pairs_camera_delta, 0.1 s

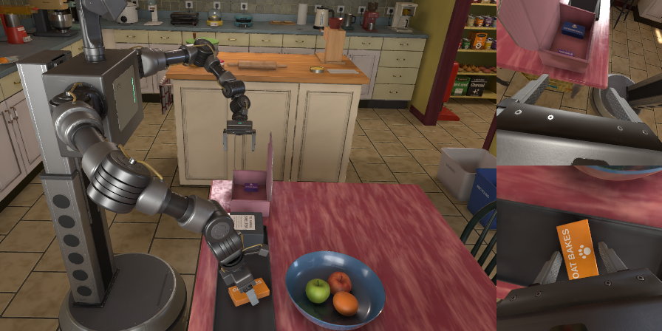R 0 348 1044, 29 76 58, 41 45 -79, 70. L -39 -76 1608, -1 94 -33, -100 -2 -2, 110. Base. Camera 832, 3 -88 -48

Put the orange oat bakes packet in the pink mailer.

R: position x=+0 y=+1 z=+1 rotation rx=+0.0 ry=+0.1 rz=-0.1 | L: position x=+0 y=+0 z=+0 | base forward=+0 left=+0 turn_left=+0.0
